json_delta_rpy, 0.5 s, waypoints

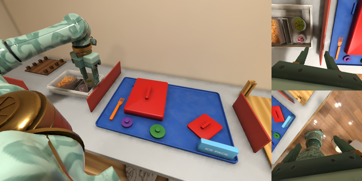R 383 -151 293, 0 0 -100, 0 -100 0, 110. L 288 568 124, 1 -1 -100, 43 -90 1, 54. Base. Head 52 40. Camera 145 67 460, 48 60 -65, 78 -62 0

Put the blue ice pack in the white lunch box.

{"right": {"position": {"x": -0.2, "y": -0.2, "z": 0.0}, "rotation": {"roll": 0.0, "pitch": -0.1, "yaw": 0.0}}, "left": {"position": {"x": 71.3, "y": -186.1, "z": -2.0}, "rotation": {"roll": -0.1, "pitch": 0.2, "yaw": -30.5}}, "base": {"forward": 0.2, "left": 0.0, "turn_left": 0.0}}
